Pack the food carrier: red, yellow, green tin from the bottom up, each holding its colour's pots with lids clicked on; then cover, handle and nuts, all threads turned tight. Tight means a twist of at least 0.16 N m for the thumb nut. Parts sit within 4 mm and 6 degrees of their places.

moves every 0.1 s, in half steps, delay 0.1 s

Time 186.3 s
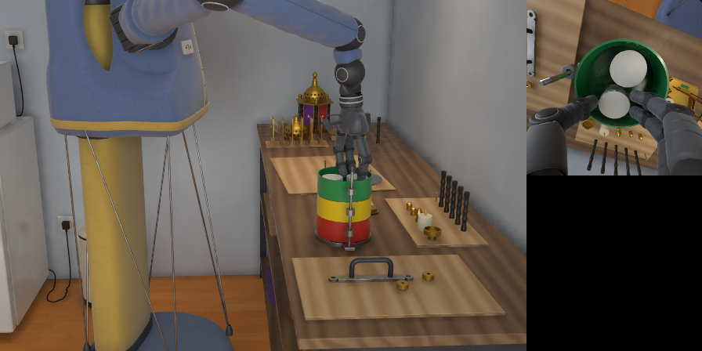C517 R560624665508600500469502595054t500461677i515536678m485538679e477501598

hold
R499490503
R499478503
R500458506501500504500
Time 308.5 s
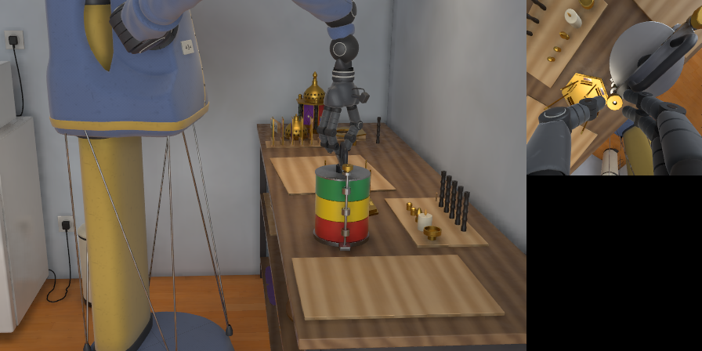C517 R553612688499600500423500437028t500474676i515524678m485525679e489481613

Ri500499500m500498500
Rt500504501i500495500m500494500
Rm500494500
Rt500505500i500495500m500493499
Rt500500499i500495500m500493500
Ri500494500m500498500
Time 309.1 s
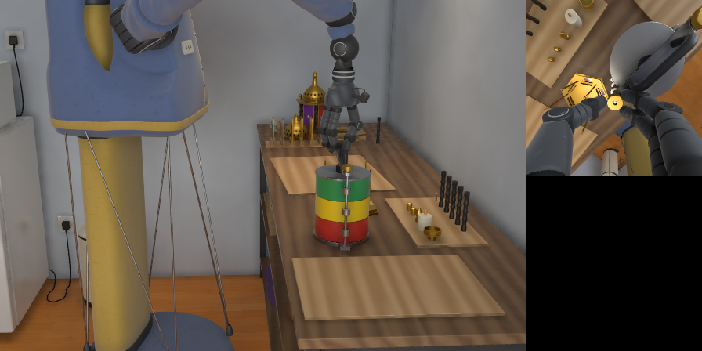C517 R554612688499600500423500437020t500477677i515520678m485519679e489481613

Rt500506498i500497498m500497498
Rt500513496i500494497m500494496
Rt500516495i500492496m500491496
R499496503500520500500t500512496i500493497m500492497
R498496501500550500500e499508496
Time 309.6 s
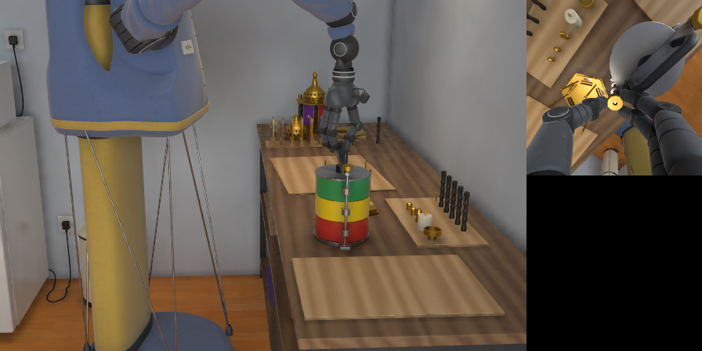C517 R554612688499600500423500437017t500478676i515518678m485518678e489481613

R498496501500570500500i500492497
R498496501499574498500t500512496m500492497
R498496501499566498500t500513495i500491497m500490497e495512491
R496496501500552500500t500514494i500490496m500489496
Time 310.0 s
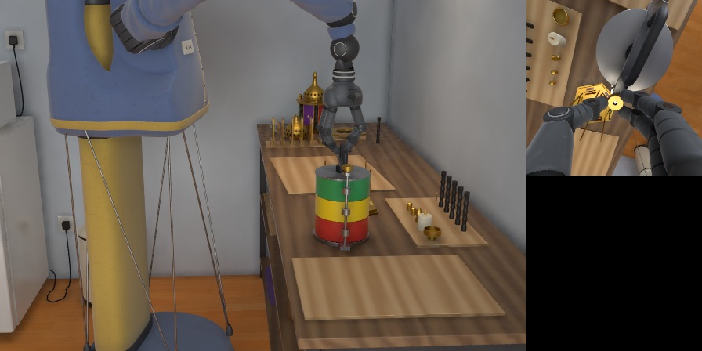C517 R554612688500600500403500475016t500479676i515518678m485517678e489483612

R496496501500534500500
R496496501500520500500t500514495
hold
R497496503500504500500
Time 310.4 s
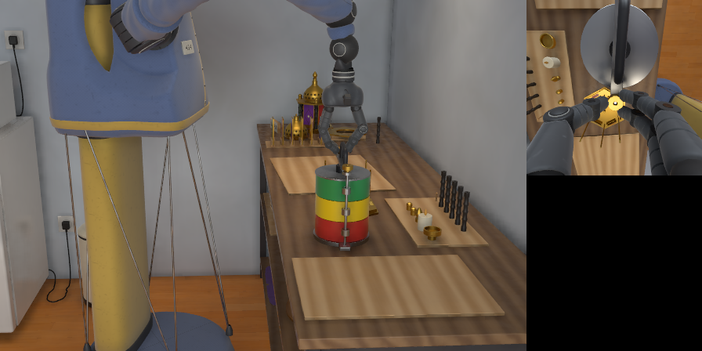C517 R554612687500600500400500503015t500479676i515517677m485517677e489484611

hold
hold
R496496501500526500500
R496496501500554500500e499508496
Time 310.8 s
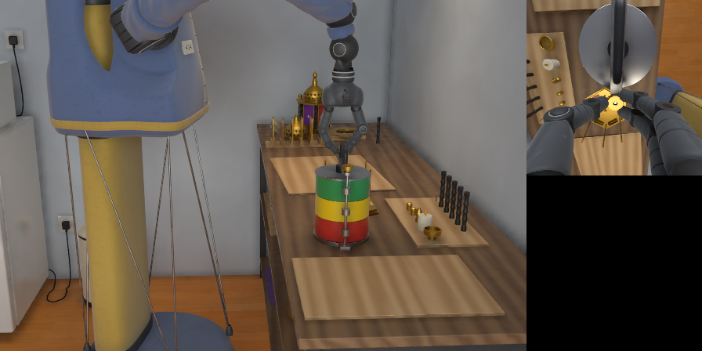C517 R554612687500600501400500505015t500479676i515517677m485517677e488484611

R496496501501568502500
R496496501501566502500
R496496501500556500500
R497496503500544500500i500494498e499506496
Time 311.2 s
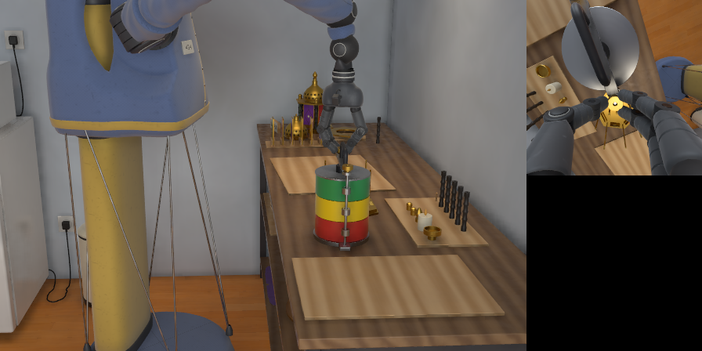C517 R554612687500600501414499550014t500480676i515515677m485517678e488486610

R497496503500528500500
R499496503500516500500
R499496504500508500500
hold
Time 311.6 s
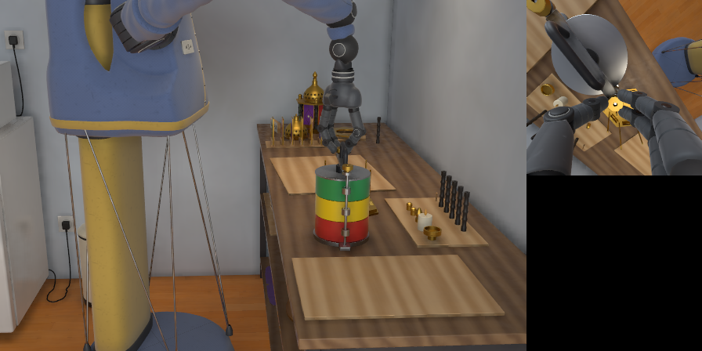C517 R554612687500600501424499565014t500480676i515514677m485518678e488486610

hold
Rt500510496i500496498m500491497
Rt500504499i500499500m500497499
Rt500499500i500501500m500501500
Rt500498500i500502500m500502500
Rt500497500i500504500m500503500
Rt500496500i500504500m500504500
R499496503i500504500
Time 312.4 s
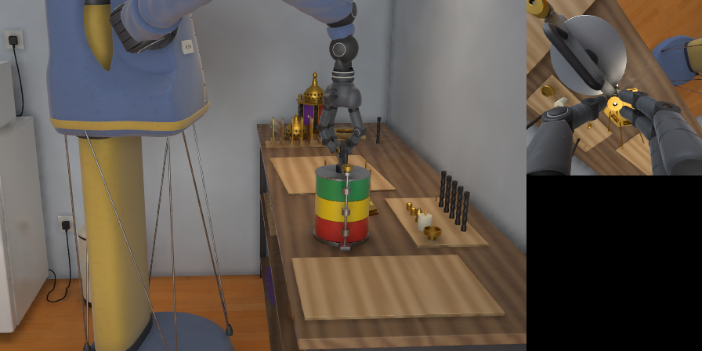C517 R553612687500600501425499566019t500477677i515517677m485520678e488486610

Rt500499500i500503500
hold
Ri500503500m500501500
Rt500498500i500505501m500503500
hold
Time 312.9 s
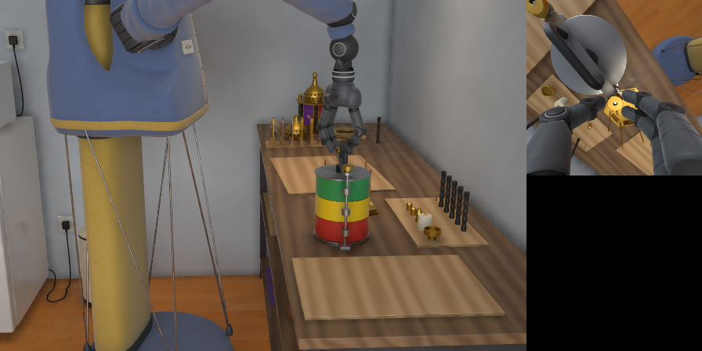C517 R554612687500600501425499566027t500474677i515523677m485524678e488486610

R497496503
Ri500502500
R499494503t500501500i500499500m500499500
R499480503i500499500
R499460503i500499500
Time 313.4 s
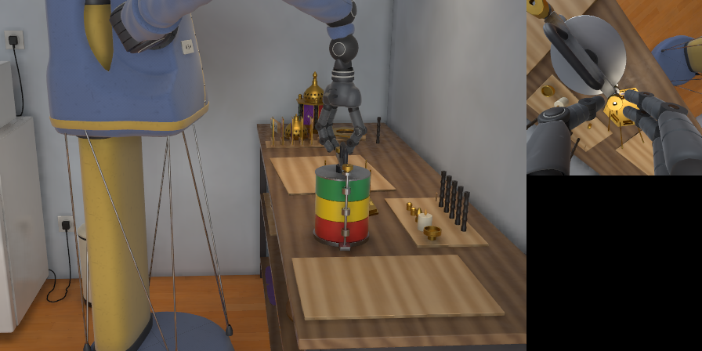C517 R554611687500600501425499566030t500473677i515525678m485526678e488486610

R497434503
R497416503t500496500i500505500m500504500e476460503
R497412503t500487500i500513500m500513500e475456506
R499422504t500485500i500515500m500515500
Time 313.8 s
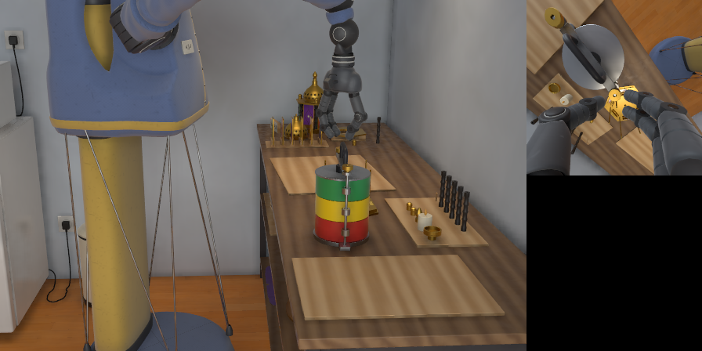C517 R553597687500600501425500566033t500471677i515527678m485527678e483477610

R499444503
R500464500
R499484503
R499492504
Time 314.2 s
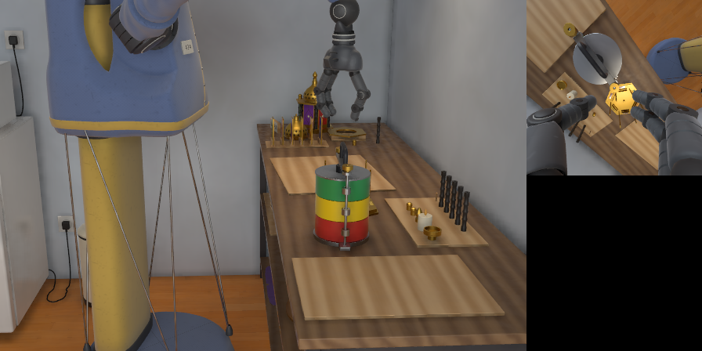C517 R553587687500600501425499566059t500458677i515540678m485540678e480474610

hold
hold
hold
hold
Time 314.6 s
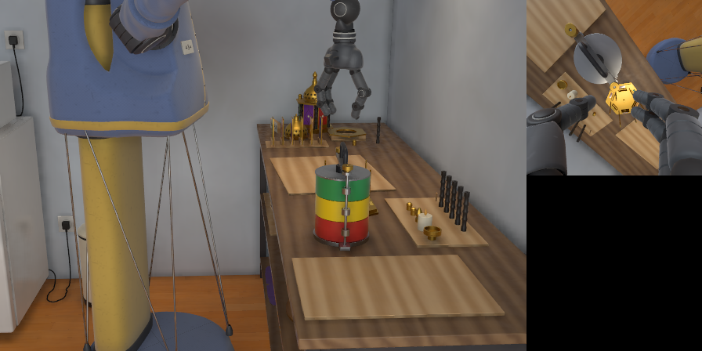C517 R553586687500600501425499566060t500458677i515540678m485541678e480474611

hold
hold
hold
hold
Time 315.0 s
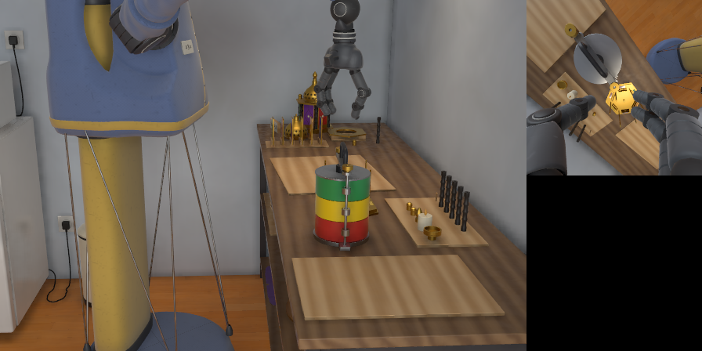C517 R553587687500600501425499566060t500458677i515540678m485541678e480474611

hold
hold
hold
hold
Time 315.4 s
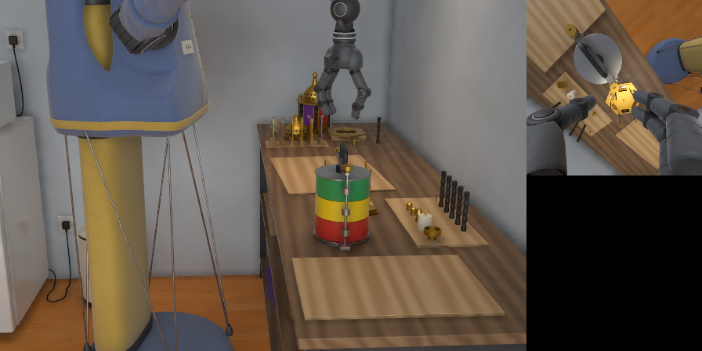C517 R553587687500600501425499566060t500458677i515540678m485541678e480474611

done
